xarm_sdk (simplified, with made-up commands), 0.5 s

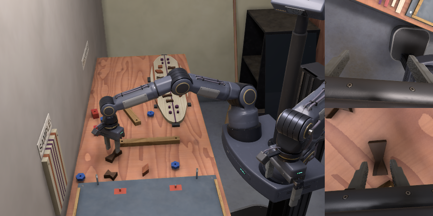R 674 -226 52, 0 0 -100, 66 -75 0, 41. L 299 434 308, 0 0 -100, 0 -100 0, 110. Base. Camera 852 1043 1080, -26 -80 -54, -95 32 -2
right.set_servo_cartesian([673.7, -225.6, 51.9, 179.9, -0.1, 41.4])
right.set_gripper_position(315)
left.set_servo_cartesian([299.0, 434.2, 308.5, 179.9, 0.1, 0.0])
left.set_gripper_position(850)
base.move(0.0, 0.0, 0.0)

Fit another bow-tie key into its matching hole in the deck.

right.set_servo_cartesian([674.7, -225.7, 23.1, 179.9, 0.0, 41.4])
left.set_servo_cartesian([299.2, 434.3, 308.4, 179.9, 0.1, 0.0])
base.move(0.0, -0.1, 0.0)
